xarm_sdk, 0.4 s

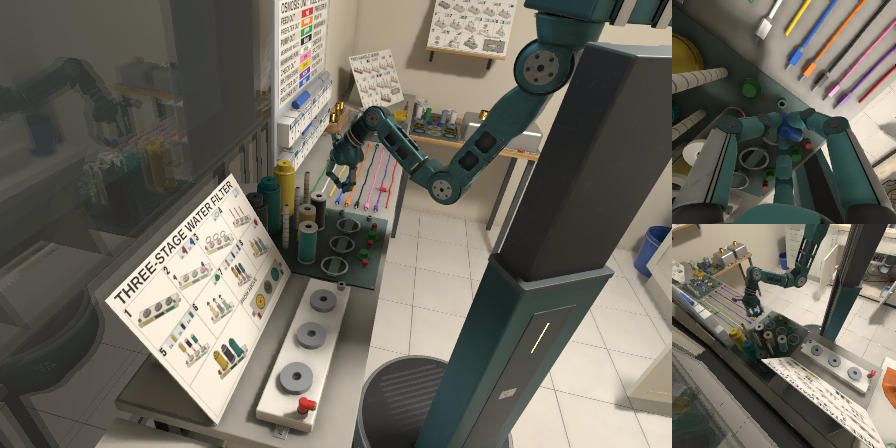R 434 257 105, 9 -4 -100, -39 -92 1, 8, tips 0 -11 149, 11 6 149, -12 7 149. Base. Camera -564 664 697, 77 -30 -56, -31 -95 9
arm.set_servo_cartesian([434.5, 257.5, 105.5, 179.7, -5.5, -23.2])
arm.set_gripper_position(48)
arm.move_thumb(0.0, -11.0, 148.8)
arm.move_index(10.7, 6.2, 149.0)
arm.move_middle(-12.1, 7.0, 149.3)
base.move(0.0, 0.0, 0.0)

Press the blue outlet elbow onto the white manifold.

arm.set_servo_cartesian([458.6, 277.7, 163.8, 168.0, -27.2, 10.7])
arm.set_gripper_position(270)
arm.move_thumb(0.0, 24.3, 118.1)
arm.move_index(-31.3, -17.9, 101.0)
arm.move_middle(30.8, -17.6, 99.2)
base.move(0.3, 0.0, 0.0)
